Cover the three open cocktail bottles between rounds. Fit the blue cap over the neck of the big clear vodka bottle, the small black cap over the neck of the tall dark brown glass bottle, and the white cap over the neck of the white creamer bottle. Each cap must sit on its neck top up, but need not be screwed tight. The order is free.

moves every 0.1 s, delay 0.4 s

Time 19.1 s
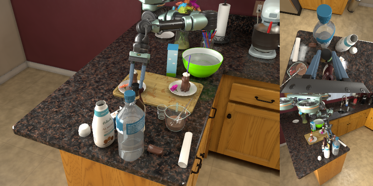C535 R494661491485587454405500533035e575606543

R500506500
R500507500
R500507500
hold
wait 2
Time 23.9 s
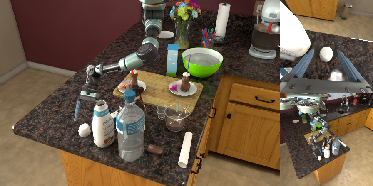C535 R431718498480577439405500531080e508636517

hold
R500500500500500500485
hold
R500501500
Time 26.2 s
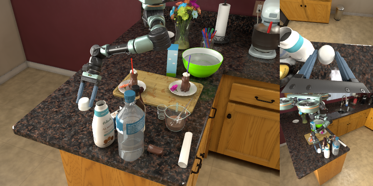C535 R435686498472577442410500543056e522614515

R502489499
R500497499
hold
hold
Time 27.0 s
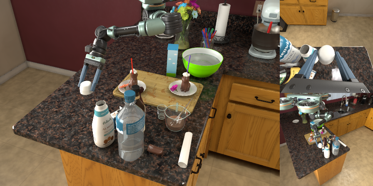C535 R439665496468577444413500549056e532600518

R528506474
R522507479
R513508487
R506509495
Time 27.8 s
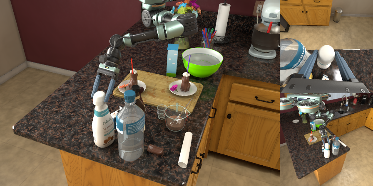C535 R456669481468577444413500549056e549603523

R500500500
hold
hold
R500504500e499498500
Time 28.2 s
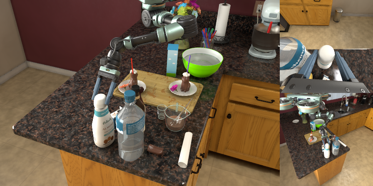C535 R456672480468577444413500549056e549605522

R500507500
R499508500
R500508500
R500505500
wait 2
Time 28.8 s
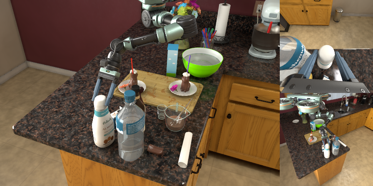C535 R456674480468577444413500549056e549605522

R500500499500500500500
hold
hold
hold
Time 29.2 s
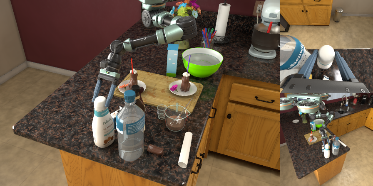C535 R456675480468576444413500549056e548606522

R500501500500500500523
hold
hold
hold
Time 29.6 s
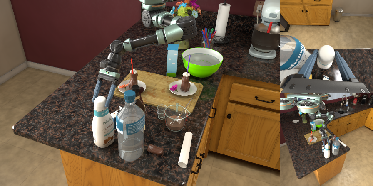C535 R456675480468576444413500549056e548606522

hold
hold
R502492503
R504483507
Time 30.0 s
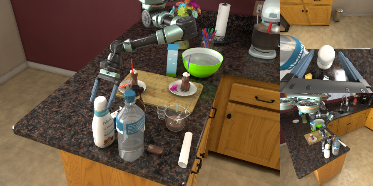C535 R456675480468576444413500549079e548606522

R507473511
R508465515
R509463517501500500500
R509465516e513483513
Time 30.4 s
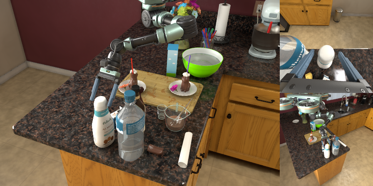C535 R456673481468576444413500549079e549606522

R507473513e511496508
R505482509e507500505
R502491504
R501497501
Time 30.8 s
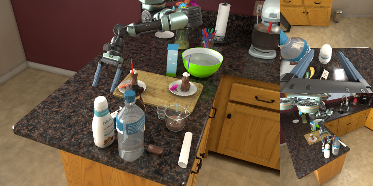C535 R460657488468577444413500549079e554597527

hold
R500500500
hold
hold
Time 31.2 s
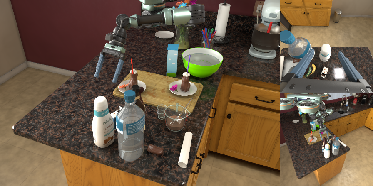C535 R462650491468577444413500549079e557595530

hold
hold
hold
hold
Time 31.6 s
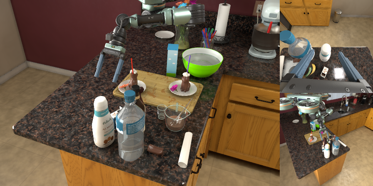C535 R462650491468577444413500549079e557595530

hold
hold
hold
hold
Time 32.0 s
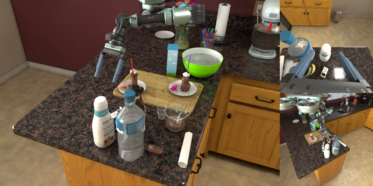C535 R462650491468577444413500549079e557595530

done
